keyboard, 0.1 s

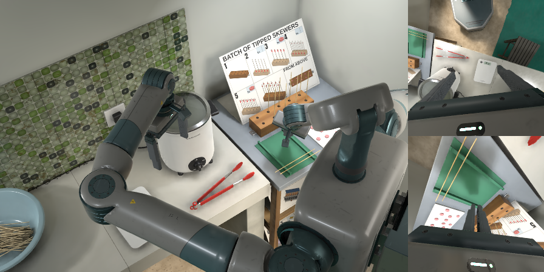R 214 1434 1308, 1 87 49, -86 -24 44, 7. L -182 1107 971, 0 100 0, -53 0 -85, 128. Base. Camera 1518, -6 74 68, 100 8 0

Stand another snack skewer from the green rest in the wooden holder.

R> d5 f6 s11 k6 e3 j3 z2
